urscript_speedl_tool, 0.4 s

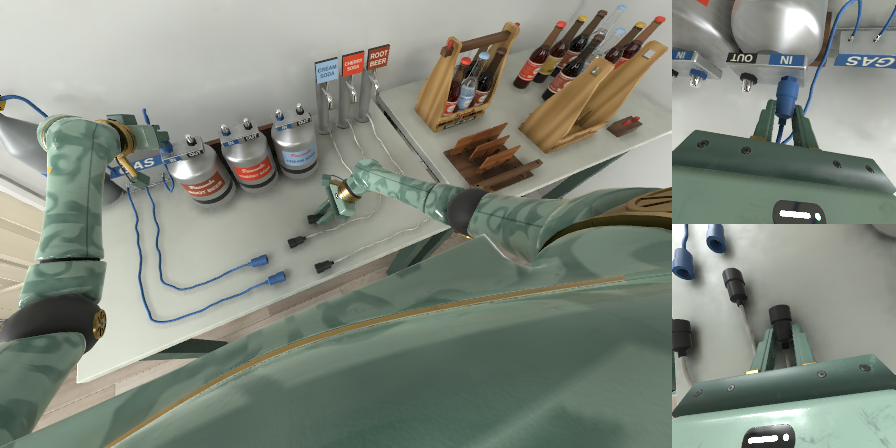R -51 676 375, -65 73 -20, -29 0 96, 23. L -433 429 461, -7 65 76, -100 0 -9, 23. Base. Camera 691, 0 89 46, 100 0 0

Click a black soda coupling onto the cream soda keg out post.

speedl(in_tool([0.000, 0.000, 0.000, 0.00, 0.00, 0.00]), a=5) # right
rq_move(223) # right
speedl(in_tool([-0.025, 0.001, -0.023, 0.00, -0.03, -0.01]), a=5) # left
rq_move(254) # left
set_base([0.000, 0.000, 0.000])
